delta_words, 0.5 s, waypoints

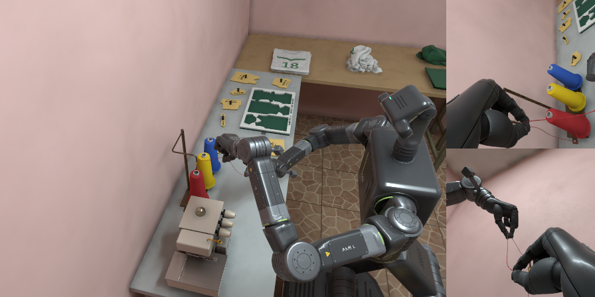R 85 881 842, -67 -2 -74, -19 -96 21, 0, tips 15 42 124, 17 52 125, 6 45 63, -10 43 56, -22 42 51. L 1 747 783, -37 92 15, 22 24 -94, 0, tips 15 -42 124, 18 -51 126, 6 -45 63, -10 -43 56, -22 -42 51. Base. Camera 1127, 0 67 74, 100 1 0

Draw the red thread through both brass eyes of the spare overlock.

R left 39 up 25 near 130 tipnear 2 ccw 8 tipright 23t501508496i502491497m500500500r500500500l501500501 L right 19 up 58 near 92 tipnear 8 cw 12 tipleft 10t501491497i501509496m500500500r500501500l501501500 B500500500
